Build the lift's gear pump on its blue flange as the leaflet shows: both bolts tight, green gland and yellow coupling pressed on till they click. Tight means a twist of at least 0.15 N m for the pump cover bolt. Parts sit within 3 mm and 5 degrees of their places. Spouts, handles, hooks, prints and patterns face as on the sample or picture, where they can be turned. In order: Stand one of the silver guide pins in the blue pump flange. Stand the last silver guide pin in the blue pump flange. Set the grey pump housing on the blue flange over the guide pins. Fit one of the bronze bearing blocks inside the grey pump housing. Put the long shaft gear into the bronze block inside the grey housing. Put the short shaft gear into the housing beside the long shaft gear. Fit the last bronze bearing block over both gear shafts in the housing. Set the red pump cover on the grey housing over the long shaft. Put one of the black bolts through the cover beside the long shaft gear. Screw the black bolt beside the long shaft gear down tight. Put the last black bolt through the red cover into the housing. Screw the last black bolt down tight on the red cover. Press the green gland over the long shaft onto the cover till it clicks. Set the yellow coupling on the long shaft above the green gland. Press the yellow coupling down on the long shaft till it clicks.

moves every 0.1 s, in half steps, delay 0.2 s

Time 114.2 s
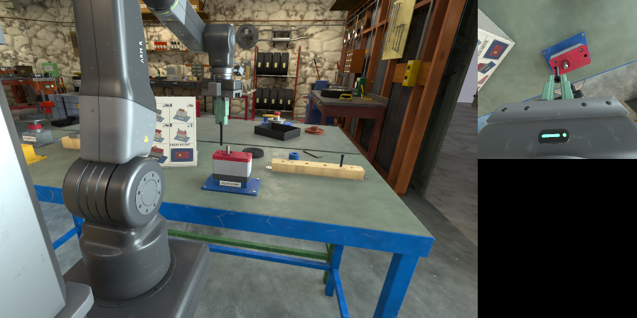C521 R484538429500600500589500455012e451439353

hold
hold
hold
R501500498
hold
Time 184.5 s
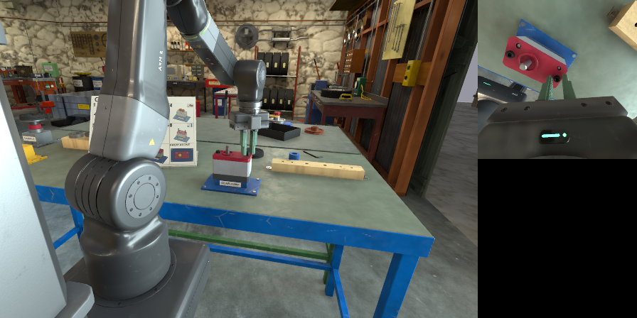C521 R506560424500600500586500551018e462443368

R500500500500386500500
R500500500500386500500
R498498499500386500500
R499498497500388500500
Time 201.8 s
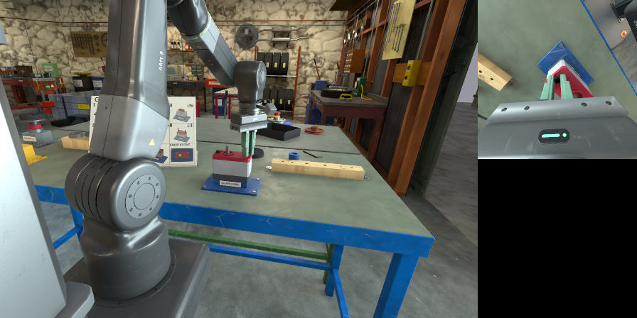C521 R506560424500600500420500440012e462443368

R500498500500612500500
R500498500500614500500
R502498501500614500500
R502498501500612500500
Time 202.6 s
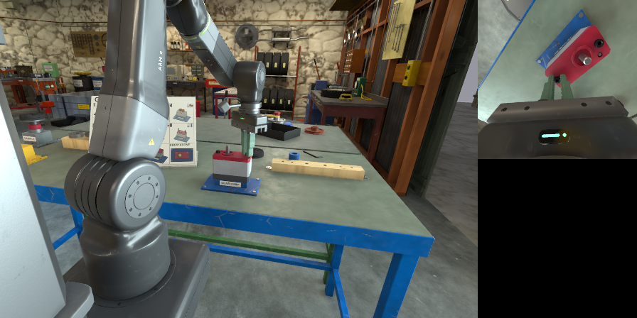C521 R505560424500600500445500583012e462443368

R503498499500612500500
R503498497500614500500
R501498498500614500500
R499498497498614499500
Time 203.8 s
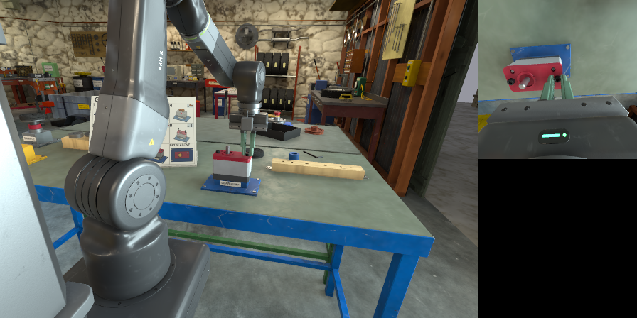C521 R506560424500600500598500481012e462443368

R503498499501500498510
R503498499501500498506
hold
hold
hold
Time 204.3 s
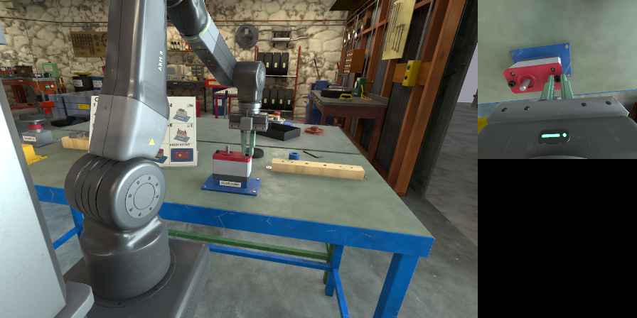C521 R506560424500600500598500478012e462443368

hold
R498496499
R498476499
R496452499502498501500
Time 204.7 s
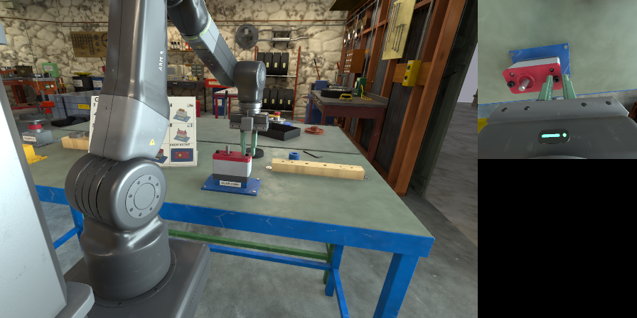C521 R506560424500600500598500478018e462443368

R491426503502496501500
R481414513502494501503
R460424533506488500500
R437442551511480499506
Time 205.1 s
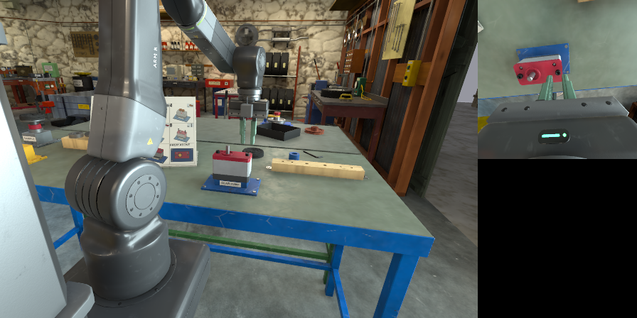C521 R505548425500600501598500480018e459441362

R423460564511474497500
R418470566513474498504
R417474568515474500500
R417474568514474502503
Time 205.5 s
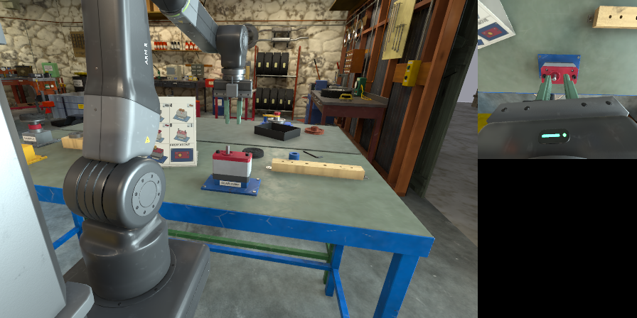C521 R492537436501600508600499495028e454440357

R417474568514476502500
R417474568514478502503
R417474568514480502500
R417474568513480504503
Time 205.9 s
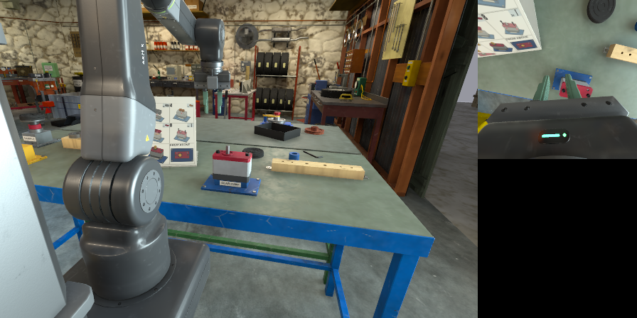C521 R474532451498598518599500513034e450440358

R417474568515480505500
R417474568515480505503
R416474568513480506500
R416472568513478506503
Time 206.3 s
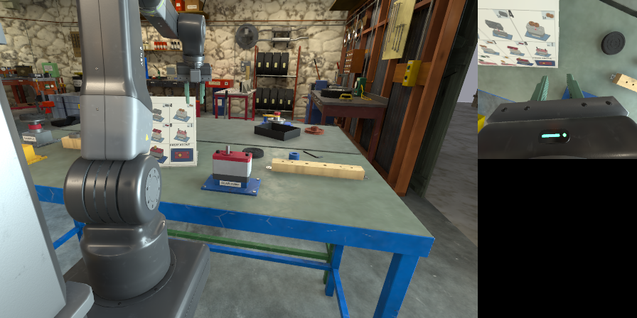C521 R456526466493596527596500528040e448441362

R418472566513476506500
R418472566515476507503
R416472566515476507500
R417472564512476508503
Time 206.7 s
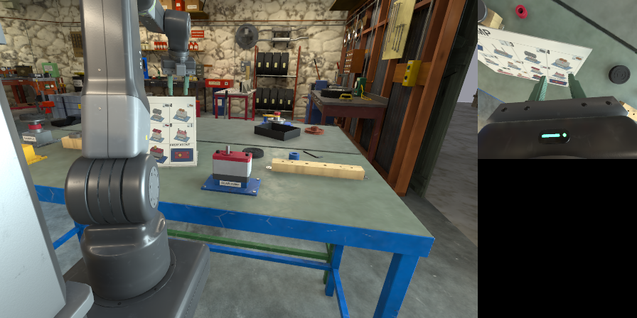C521 R438520481484593533590500544046e444443370

R420472561512478508500
R425476556510480507500
R442480543508484507500
R461486530507490504500
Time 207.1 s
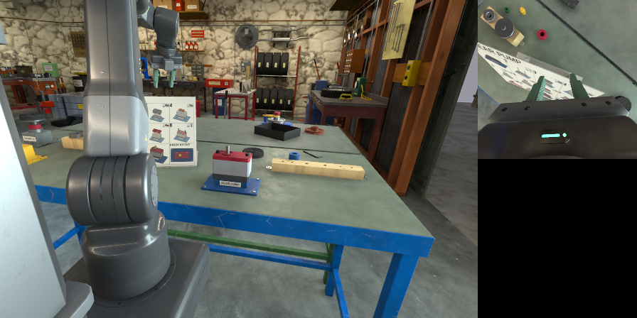C521 R420515495473589538581500558049e440446380

R483490514503494503500
hold
R503498497
hold
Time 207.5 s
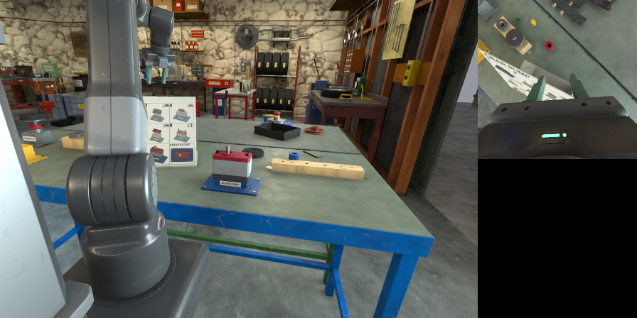C521 R413512501468587538577500564049e437449386

hold
hold
hold
R504498495
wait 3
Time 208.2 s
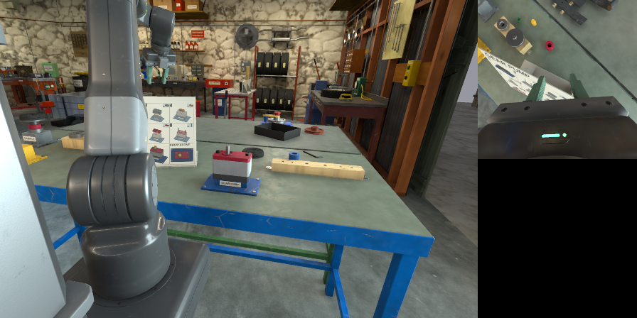C521 R413513500468587538577500564049e437449385

hold
B500505500
B500513500
B501523500
B501532500
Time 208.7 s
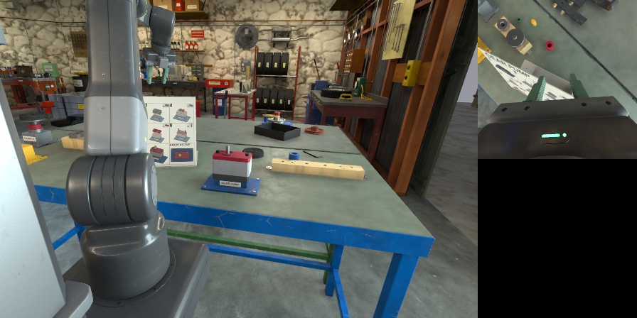C521 R413512500468587538577500564049e437449385

R496500499 B501541500
B501548500
B501555500
B502560500
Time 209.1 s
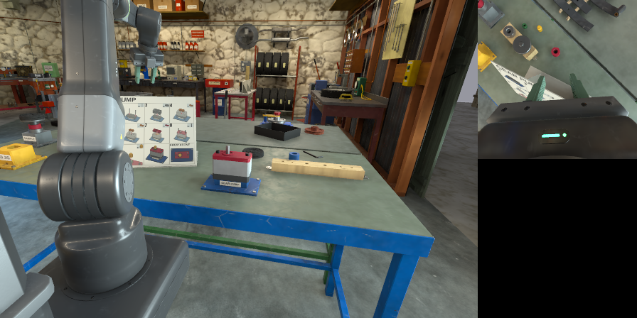C521 R398513503468587538577500564049e424449388

B502565500
B502568500
B501570500
B501570500
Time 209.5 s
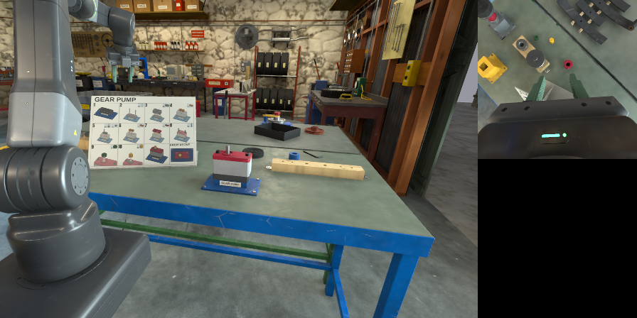C521 R372513508468587538577500564049e399449393

B502569500
B502567500
B502564500
B501560500
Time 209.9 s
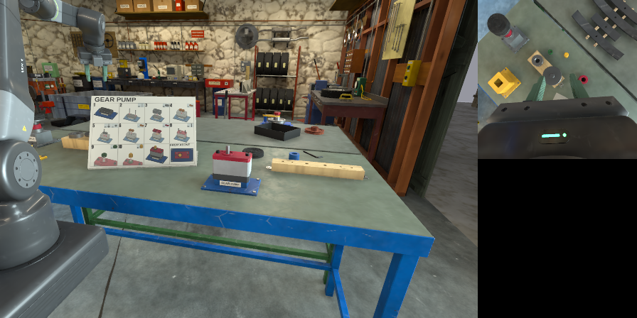C521 R342513514468587538577500564049e370449398

B501554500
B501546500
B501538500
B501530500
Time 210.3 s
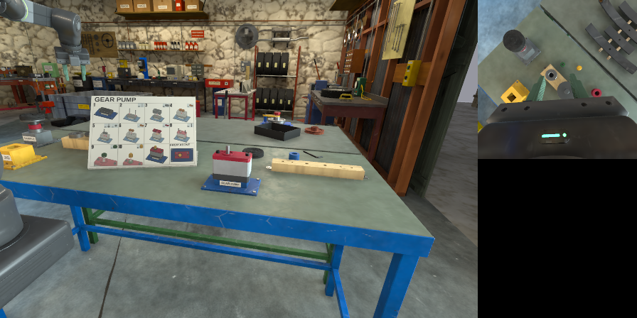C521 R318513518468587538577500564049e344449403

B501522500
B500512500
hold
hold
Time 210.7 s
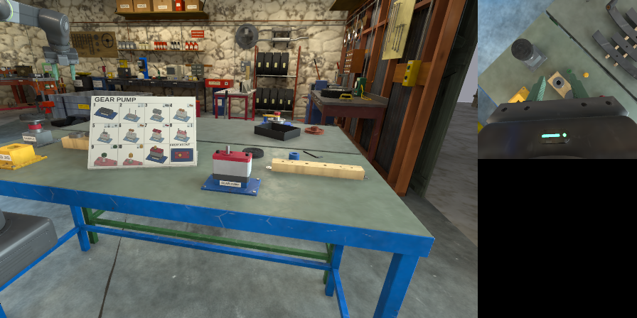C521 R306513521468587538577500564049e331449406

hold
hold
hold
hold
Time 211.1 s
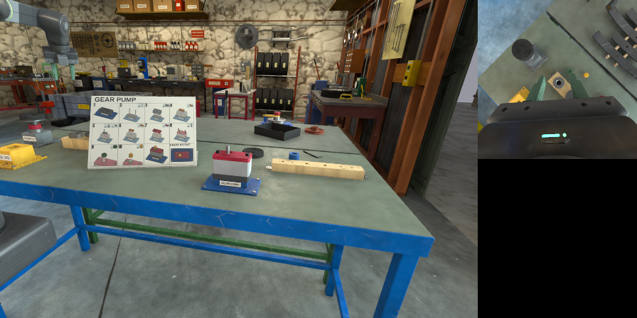C521 R306513520468587538577500564049e330449406

hold
E493500
E472500
E439500
E406500
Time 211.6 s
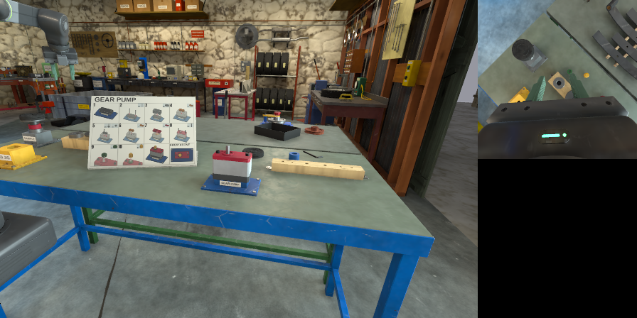C521 R306513520468587538577500564049e330449406

E382500
E374500
E383500
E409500
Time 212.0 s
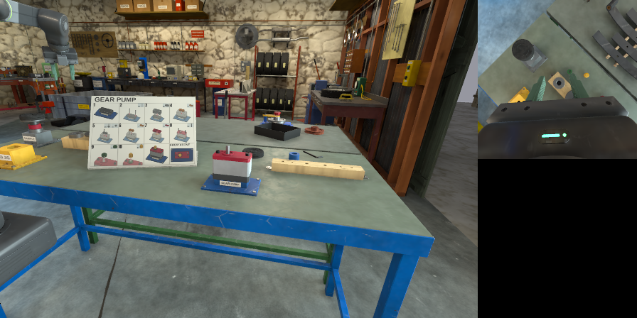C521 R306513520468587538577500564049e330449406

E445500
hold
hold
hold
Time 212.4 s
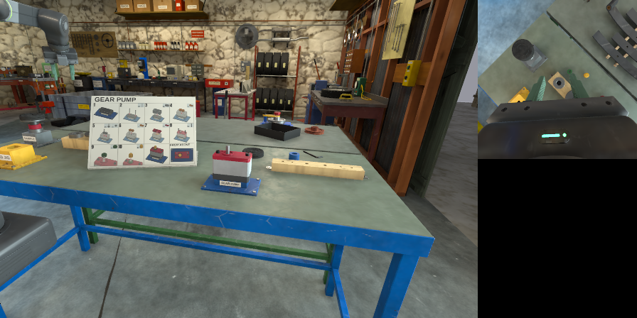C521 R306513520468587538577500564049e330449406

hold
hold
hold
R503522505499500498500
R505548513496500497500
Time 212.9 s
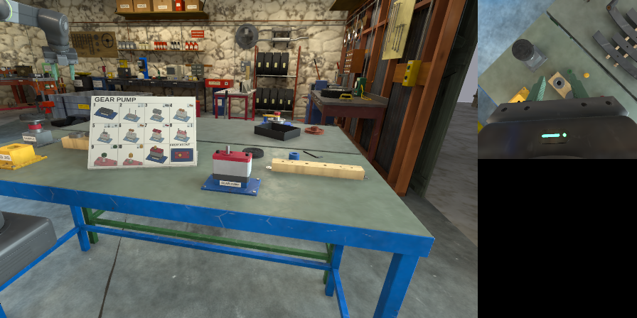C521 R306513520468587538577500564049e330449406

R506576524495502496500
R506590528495502496500
R507602530494502494500
R510604531493502495500
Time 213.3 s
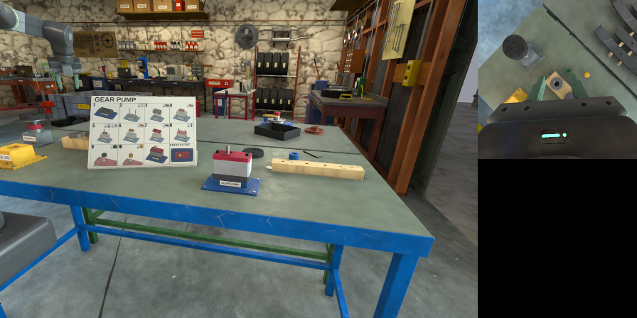C521 R307525524471589536577500563049e329452411

R508604532493502495500
R508604532495502496500
R508604532495502496500
R507602530494502494500
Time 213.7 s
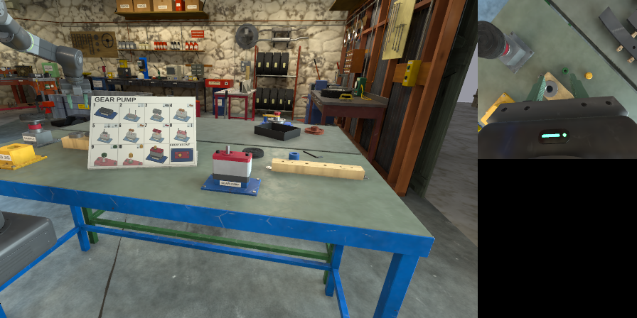C521 R308547532475591531578500562049e327461424

R506600528494502494500
R505594522495502496500
R505574513
R503548505
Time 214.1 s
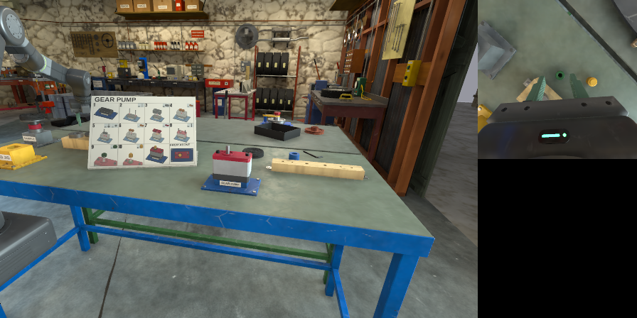C521 R310570539479594528579500561049e324473437

R502522499
hold
hold
R501498497
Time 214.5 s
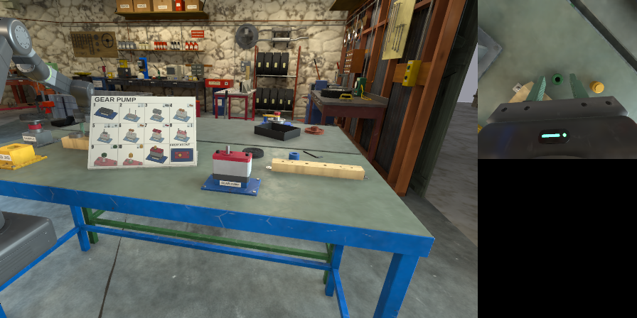C521 R310579540479594527579500561049e323479442

R501500497
R499514498
R500528500
R499532498
R499526498
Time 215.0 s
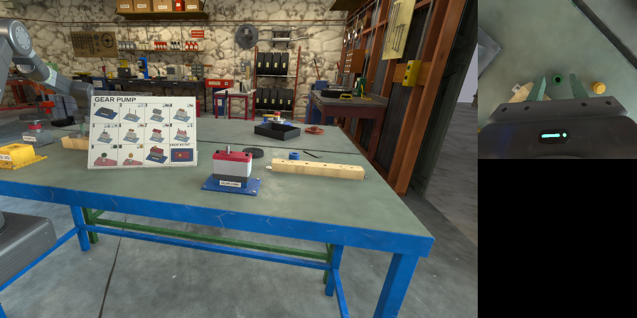C521 R310581540479594527579500561049e323479442

R499514498
hold
hold
R501496497500500500467
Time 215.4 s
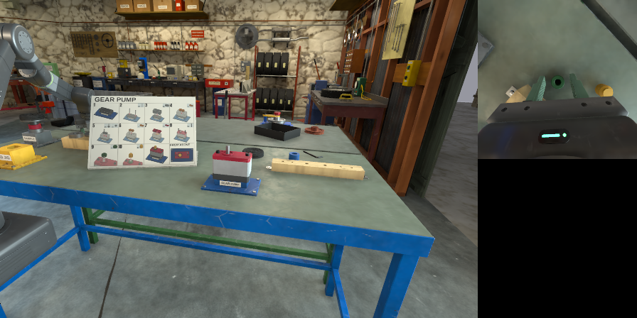C521 R310586540479594527579500561049e323482444

hold
R502498499
hold
hold
hold
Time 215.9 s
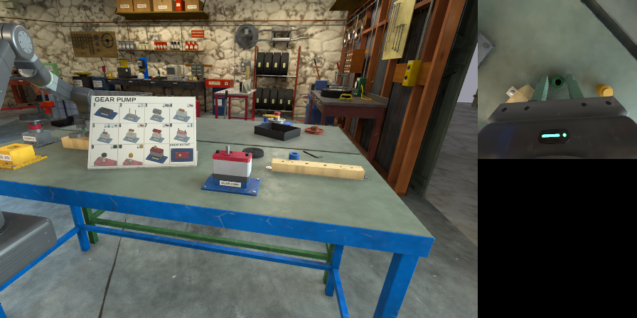C521 R309586540479594527579500561027e323482444

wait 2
R503474496
R504446495
R514414493500502500500
R527400488500504500500
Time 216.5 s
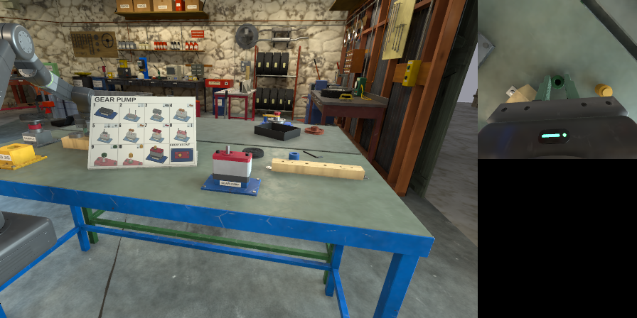C521 R310585540479594527579500561026e323481444

R549400481500506500500
R566410474500510500500
R582424470500512500500
R590436466500514500500
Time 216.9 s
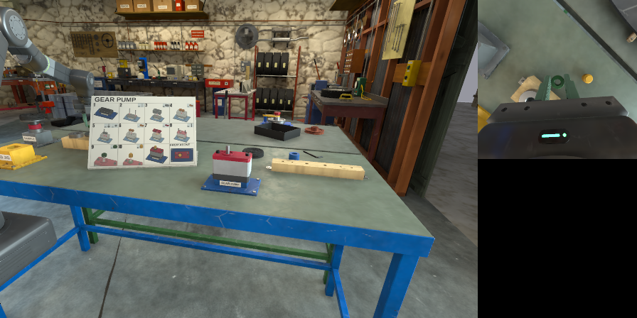C521 R315566538480594528581500559026e327472436

R596444463500514500500
R597448460500514500500
R598448462500516500500
R598448462499516498500
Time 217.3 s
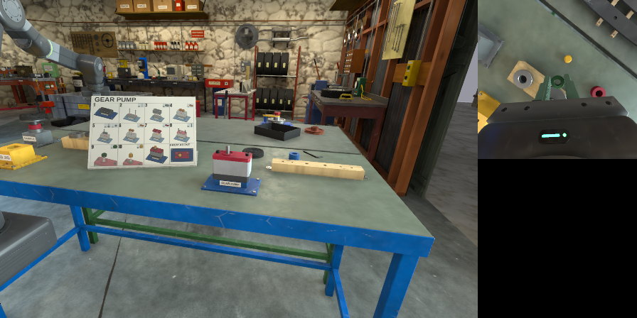C521 R334551531482594530586500550026e335462427

R598448462499516498500
R596446463500518500500
R596448463500518500500
R598448462499518498500
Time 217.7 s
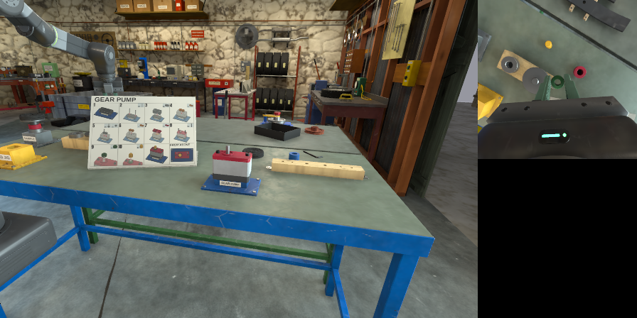C521 R355541523486594532592500540026e343456418

R597448460499518498500
R597448460500518500500
R596452458500518500500
R597458456500518500500
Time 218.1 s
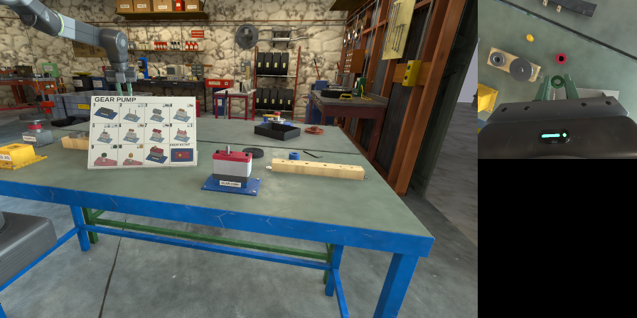C521 R375530515491594533596500527026e350452411

R596464451500520500500
R598470446500520500500
R598476441499520498500
R597482440499522498500
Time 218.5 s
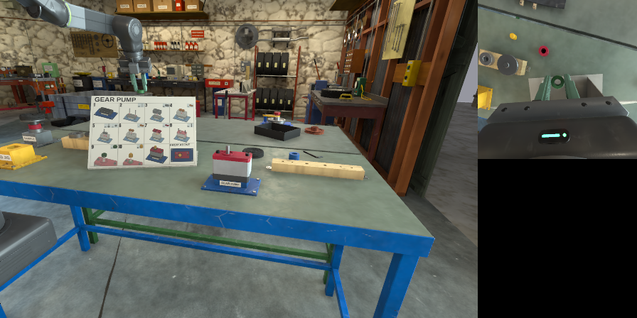C521 R396521506495594534599500514026e356449405

R594490434500522500500
R592498431500522500500
R590504430499522498500
R586510427499522498500
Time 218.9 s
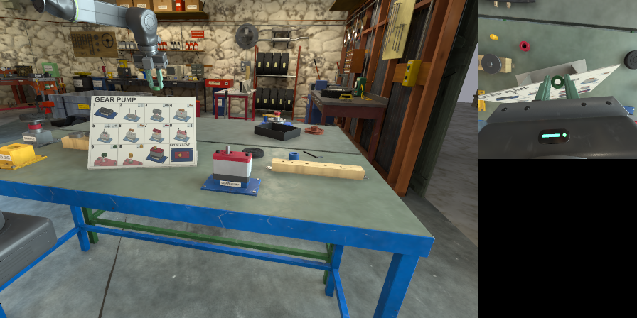C521 R417517494500594534600501498026e362448400

R585516426500520500500
R583518422500520500500
R583520422499522498500
R581520423499520498500
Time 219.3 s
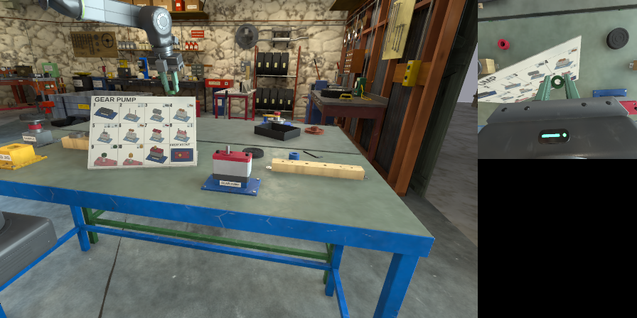C521 R437519478506594534598501482026e367448395

R581522423499518498500
R581522421500518500500
R581520421500520500500
R581520423499520498500
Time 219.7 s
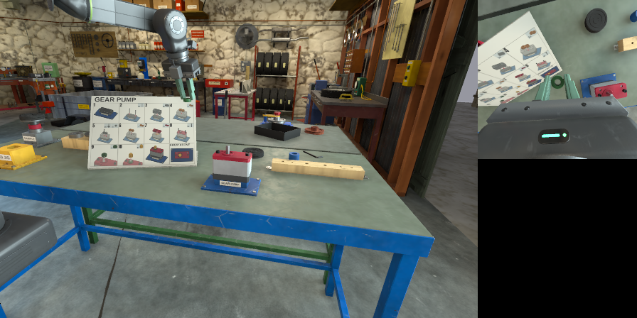C521 R455524462511594533595500468026e374448392

R581522423499518498500
R581522423500518500500
R578530425500518500500
R572542430499516498500
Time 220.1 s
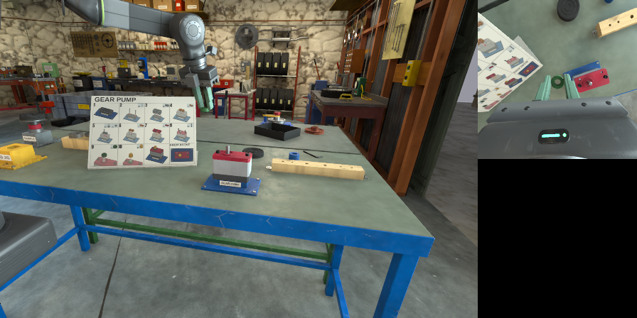C521 R473529446515594531589500455026e383451389

R557562445499512498500
R540576461499508498500
R520570478500506500500
R507550492
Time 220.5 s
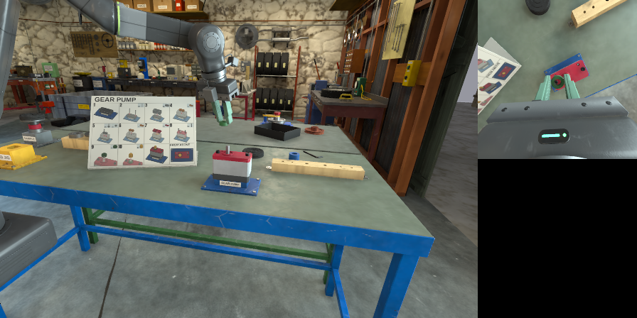C521 R489538431518594529584500445026e393456387

R499524498
hold
R497498499
hold
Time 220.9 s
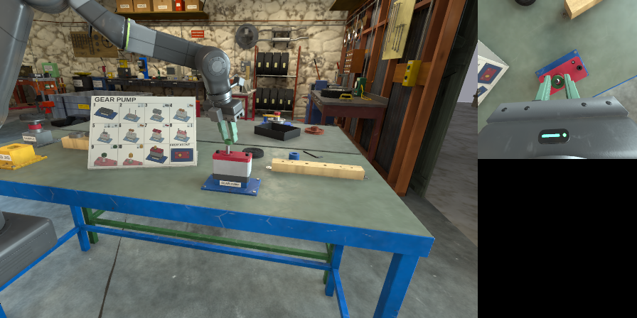C521 R492550429519594528582501443026e398459388

hold
hold
R496498500
R494496501
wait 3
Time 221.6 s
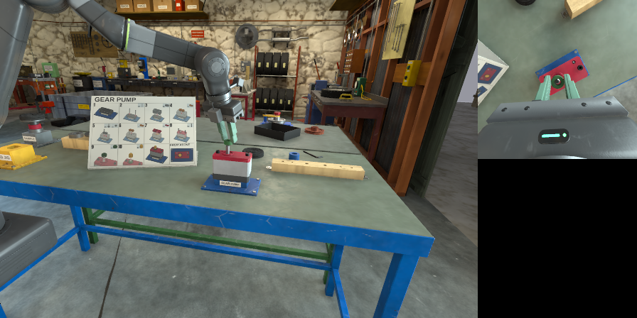C521 R491550429519594528582500443026e398459388

R497506499
R496512497
R496516497
R496518497
